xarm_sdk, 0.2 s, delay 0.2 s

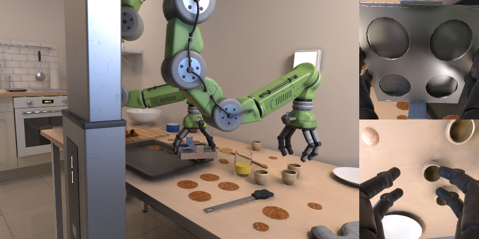R 471 -301 120, 0 1 -100, 0 100 1, 53, tips 18 -34 146, 18 34 147, -18 34 147, -18 -34 147. L 307 50 69, 1 0 -100, -94 35 -1, 126, tips 18 78 143, 18 -79 143, -18 -79 143, -18 78 143. Base. Camera -341 -807 372, 55 82 -17, 83 -55 3
right.set_servo_cartesian([471.2, -300.9, 120.4, 179.6, 0.1, 180.0])
right.set_gripper_position(355)
right.move_thumb(18.4, -34.3, 146.4)
right.move_index(18.4, 34.3, 146.8)
right.move_middle(-18.4, 34.3, 146.8)
right.move_ring(-18.4, -34.4, 146.8)
left.set_servo_cartesian([306.8, 49.9, 68.9, -179.4, 0.5, -110.2])
left.set_gripper_position(850)
left.move_thumb(18.4, 78.0, 143.4)
left.move_index(18.4, -79.0, 143.1)
left.move_middle(-18.4, -79.0, 143.0)
left.move_ring(-18.4, 78.0, 143.3)
base.move(0.0, 0.0, 0.0)

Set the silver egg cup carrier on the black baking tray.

right.set_servo_cartesian([471.2, -301.1, 120.3, 179.7, 0.2, 180.0])
right.set_gripper_position(358)
right.move_thumb(18.4, -35.0, 147.2)
right.move_index(18.4, 34.7, 147.0)
right.move_middle(-18.4, 34.7, 147.0)
right.move_ring(-18.4, -34.7, 147.0)
left.set_servo_cartesian([296.9, 43.8, 69.5, -179.7, -0.1, -110.9])
left.move_thumb(18.4, 43.0, 150.4)
left.move_index(18.4, -23.0, 149.6)
left.move_middle(-18.4, -24.1, 149.9)
left.move_ring(-18.4, 24.2, 149.4)
